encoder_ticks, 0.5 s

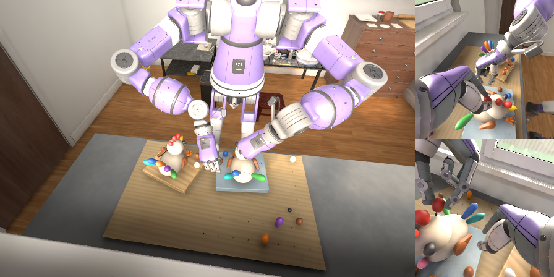R joints 83 43 -102 116 21 -51 100, 437 -35 92, -3 33 -94, 100 9 0, 10, tips 15 29 124, 15 65 126, 6 44 74, -10 40 66. L joints 85 41 -80 97 97 -65 4, 413 51 175, -48 -4 -88, -52 82 24, 5, tips 15 -31 124, 16 -57 126, 6 -45 63, -10 -43 56. Torso joints 499. Base. Camera 911 -11 728, -69 -10 -72, -14 99 0
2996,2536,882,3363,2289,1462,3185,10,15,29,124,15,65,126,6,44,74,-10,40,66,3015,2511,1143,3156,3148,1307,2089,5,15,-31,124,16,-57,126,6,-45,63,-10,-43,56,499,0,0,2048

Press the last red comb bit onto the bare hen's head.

2996,2536,882,3363,2289,1462,3185,10,15,30,124,15,64,126,6,44,75,-10,40,67,3006,2515,1140,3162,3142,1315,2090,0,17,-47,120,18,-43,120,6,-45,62,-10,-42,56,499,0,0,2048
